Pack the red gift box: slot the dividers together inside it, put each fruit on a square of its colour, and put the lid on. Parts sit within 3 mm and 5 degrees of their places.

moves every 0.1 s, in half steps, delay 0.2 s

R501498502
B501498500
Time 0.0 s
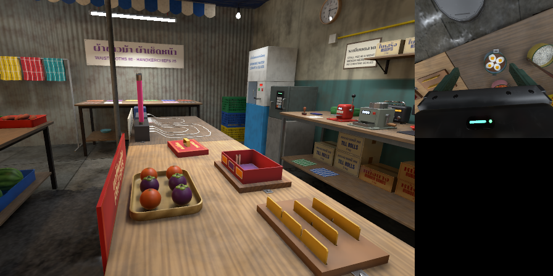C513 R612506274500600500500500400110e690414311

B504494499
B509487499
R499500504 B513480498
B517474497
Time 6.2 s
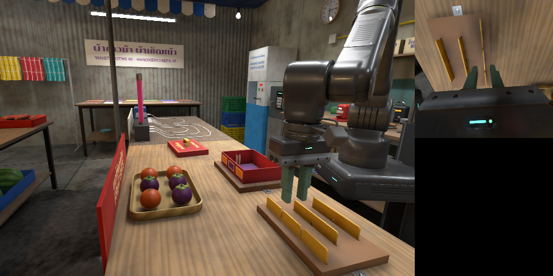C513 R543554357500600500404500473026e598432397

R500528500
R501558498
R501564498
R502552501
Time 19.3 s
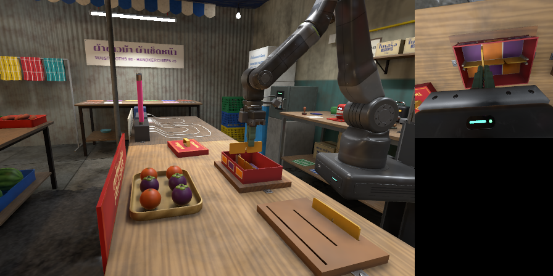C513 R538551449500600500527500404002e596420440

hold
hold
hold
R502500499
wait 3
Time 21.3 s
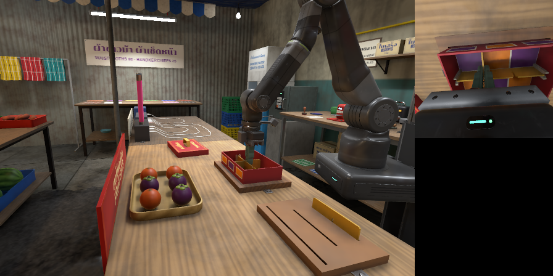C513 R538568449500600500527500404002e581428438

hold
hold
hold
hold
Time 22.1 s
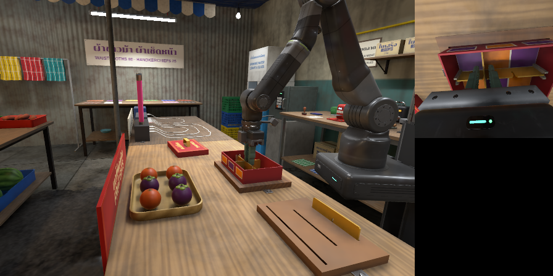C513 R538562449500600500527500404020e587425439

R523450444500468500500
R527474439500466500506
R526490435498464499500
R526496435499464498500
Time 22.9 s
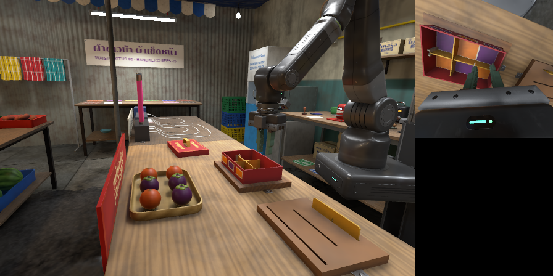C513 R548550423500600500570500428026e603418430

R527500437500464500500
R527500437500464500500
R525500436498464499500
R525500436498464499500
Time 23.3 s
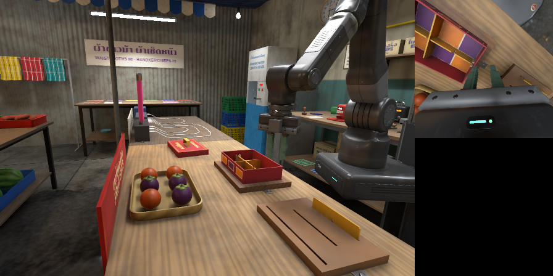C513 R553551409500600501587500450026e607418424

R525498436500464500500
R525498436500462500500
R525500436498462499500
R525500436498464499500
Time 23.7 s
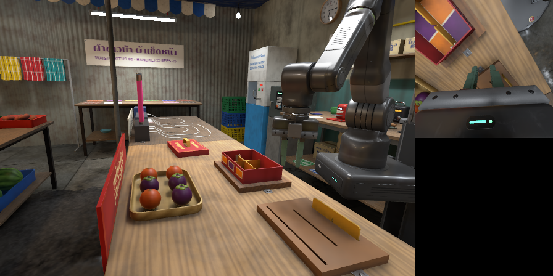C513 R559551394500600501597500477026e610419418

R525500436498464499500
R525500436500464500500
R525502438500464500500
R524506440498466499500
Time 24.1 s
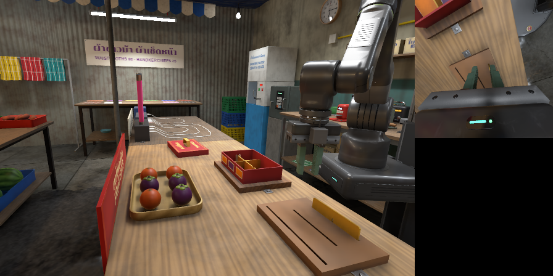C513 R564551380500600501600500505026e612420412

R519510451498474499500
R515514467500480500500
R507510483
hold
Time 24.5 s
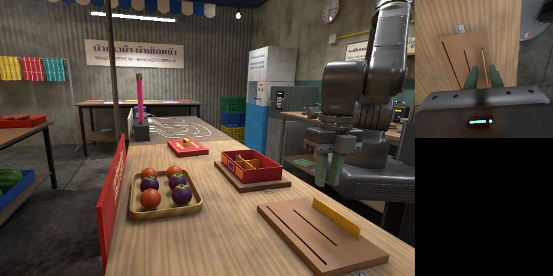C513 R568553369500600501597500526026e613422406

R501498502498500499500
R501498502
hold
hold
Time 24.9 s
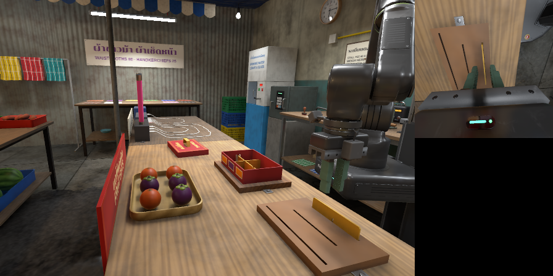C513 R568554368500600500596500527026e612422405

hold
hold
R501500504
hold
R499498502
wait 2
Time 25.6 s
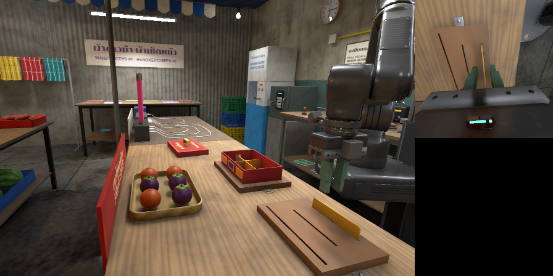C513 R568554368500600500596500527026e612422405

R502528501
R501556498
R501564498
R500552500
R501530502
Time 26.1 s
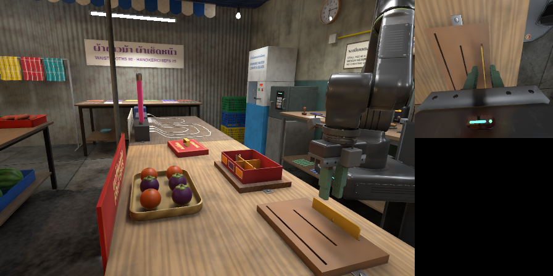C513 R568563368500600500596500527026e608427398

hold
hold
R499498502500500500474
hold
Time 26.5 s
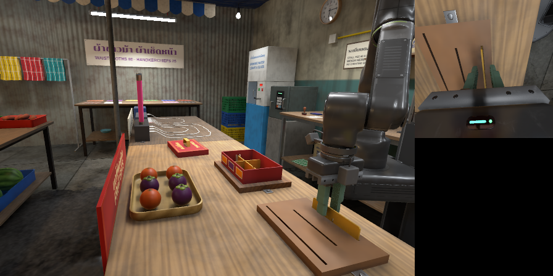C513 R568567368500600500596500527026e606429396

hold
hold
hold
hold
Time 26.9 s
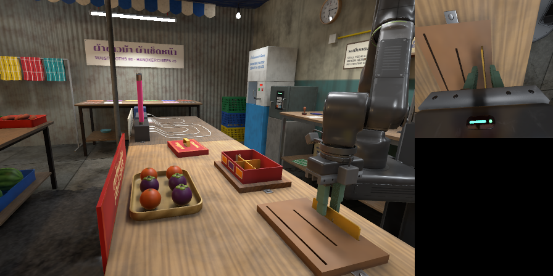C513 R568567368500600500596500527011e606429396

hold
hold
R502470501
R501440504500502500500
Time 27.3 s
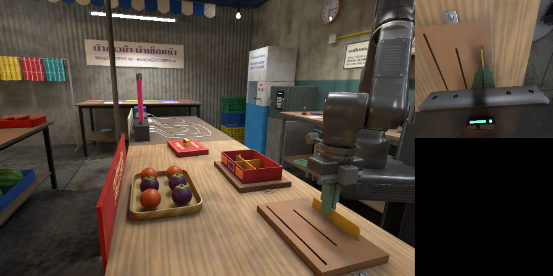C513 R568567368500600500596500527002e606429396

R495422517500510500500
R487422532500522500500
R482444545500530500500
R480470551500534500500
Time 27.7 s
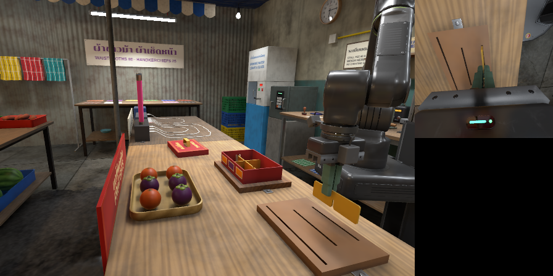C513 R567552371500600500598500519002e612421407

R479486554500536500500
R479494554500536500500
R479498554500536500500
R479498554502536501500
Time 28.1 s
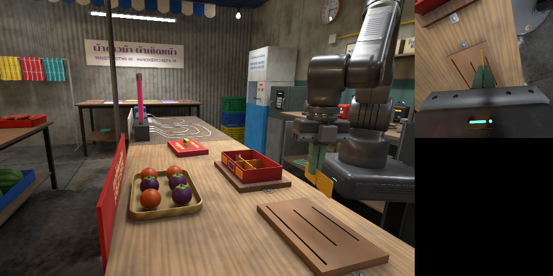C513 R562548384500600499599500489002e612419415

R481500555502536501500
R481500555500536500500
R479500554500536500500
R479500554500536500500
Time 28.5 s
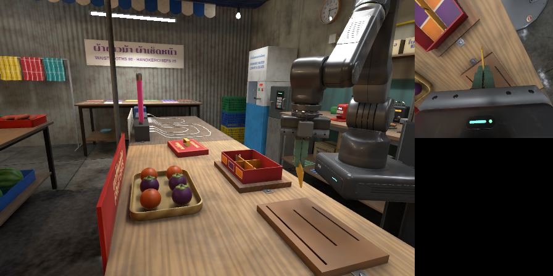C513 R557548396500600500592499461002e611418420

R479498554502536501500
R481498555502538501500
R482498553500538500500
R480500552499536502500
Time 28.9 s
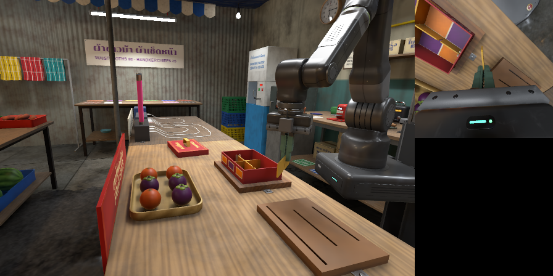C513 R553548408501600500578499437002e608418424

R480500552499536502500
R480498552500536500500
R479498554502536501500
R479500554502536501500
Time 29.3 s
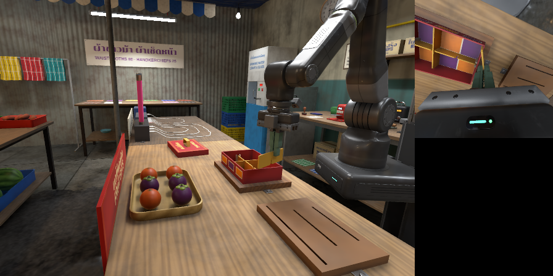C513 R548548419500600499557499418002e606417429

R480504552500536500500
R482506551500534500500
R485510541500528500500
R490514530502520501500
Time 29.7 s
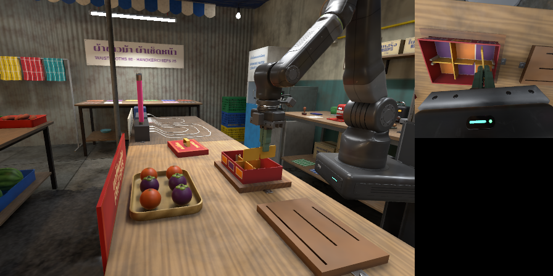C513 R544549429500600499536499407002e602418433

R496510515502510501500
hold
R502498501
hold
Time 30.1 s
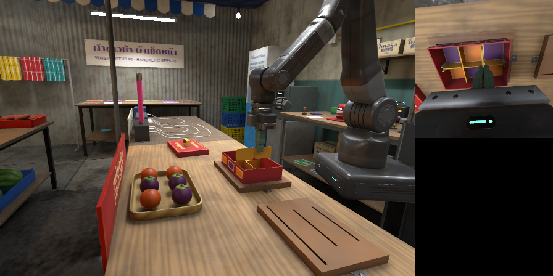C513 R543551433500600500527500404002e599419434

R502502501
R502514501
R502528501
R500536500
R500538500
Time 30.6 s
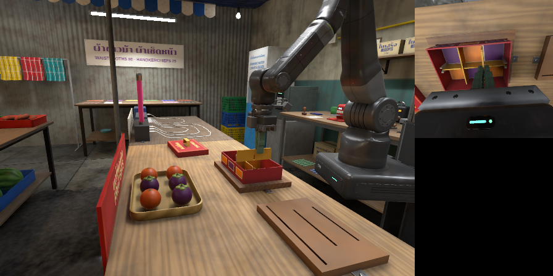C513 R543555433500600500527500404002e597420433

R502540501
R502540501
R502536501
R502532501
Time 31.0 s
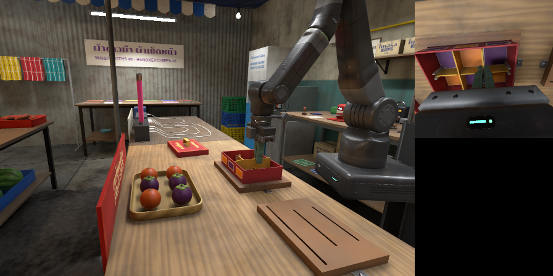C513 R543563433500600500527500404002e589424430

R502522501
R502510501500500500518
R502502501
hold
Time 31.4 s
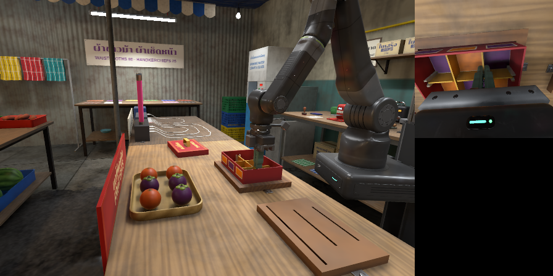C513 R543568433500600500527500404002e585427429

hold
hold
hold
hold
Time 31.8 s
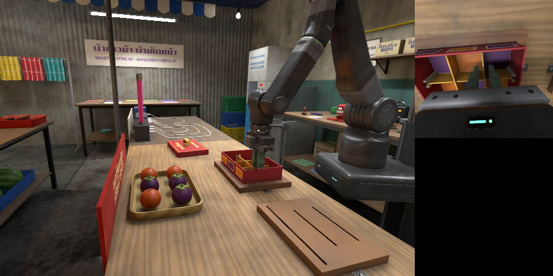C513 R543568433500600500527500404020e584427429

hold
R502498501
hold
hold
R502472501
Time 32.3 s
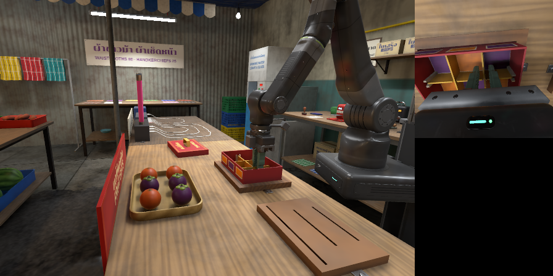C513 R543568433500600500527500404020e585427429

R501444498500502500500
R485428488499508502500
R464430472499516502500
R444450456500524500500
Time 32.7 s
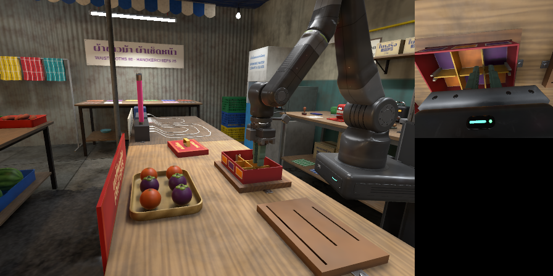C513 R540556431499600500523500403020e592423431

R428474445501530498540
R421492439498534499540
R421498439498536499540
R421500439500536500537
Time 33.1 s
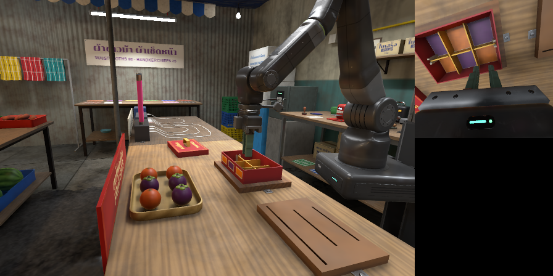C513 R524551419500600500500500400037e589425427

R421500439499534502500
R421498439499534502500
R421498441499534502500
R423500442499534502500
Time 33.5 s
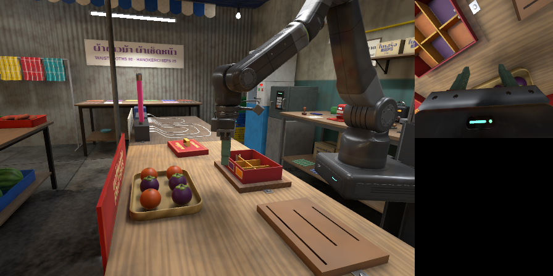C513 R506551406500600500473500404063e578433420

R423502440500534500500
R423506440498534499500
R426514445498532501500
R446522461499524502500
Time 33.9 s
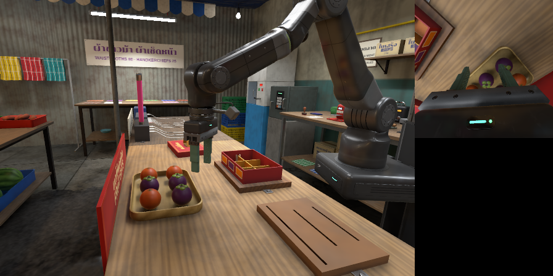C513 R490552394501600500452501412063e567446412

R469526477499514502500
R486516490499506502500
hold
hold
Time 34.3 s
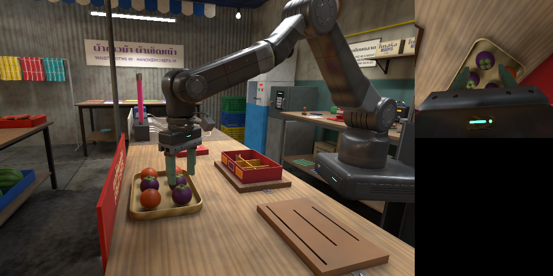C513 R482557388500600500441500419063e561455408

hold
R499518502
R497534503
R497538503
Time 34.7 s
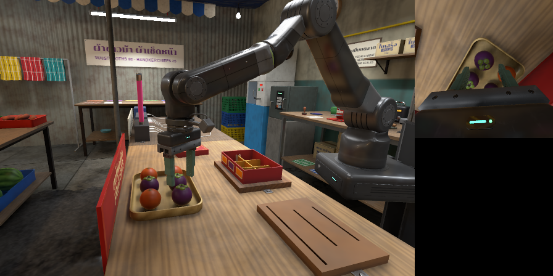C513 R481560388500600500441500419063e561455408

R499530502
R502518501
hold
hold
